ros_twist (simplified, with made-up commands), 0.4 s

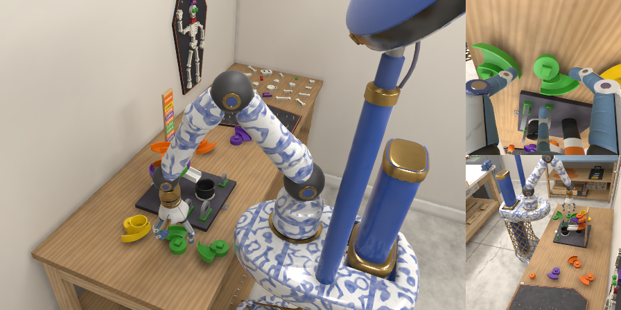R 405 101 77, -3 -15 -99, 95 -30 1, 93, tips 0 -55 147, 47 27 147, -47 27 147. Base. Camera -30 819 999, 28 -75 -59, -93 -38 5

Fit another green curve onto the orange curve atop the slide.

twist: {linear: {x: 0.005, y: 0.008, z: -0.043}, angular: {x: -0.02, y: -0.03, z: 0.00}}
gripper: {position: 0.083}
thumb: {thumb_x: 0.000, thumb_y: 0.014, thumb_z: 0.000}
index: {index_x: -0.011, index_y: -0.008, index_z: 0.000}
middle: {middle_x: 0.011, middle_y: -0.005, middle_z: 0.000}
cmd_vel: {linear: {x: 0.000, y: 0.000}, angular: {z: 0.000}}
